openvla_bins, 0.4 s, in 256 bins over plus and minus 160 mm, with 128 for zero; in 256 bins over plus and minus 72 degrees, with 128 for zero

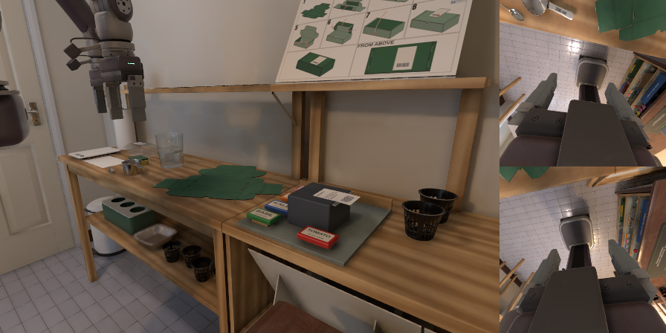R -280 -118 649, 3 96 27, 76 15 -63, 94. L -448 -181 903, 3 96 27, 76 15 -63, 94. Base. Camera 1134, -3 -96 -27

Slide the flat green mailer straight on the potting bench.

150 129 149 133 133 123 146 156 138 134 140 123 119 146 128 128 128
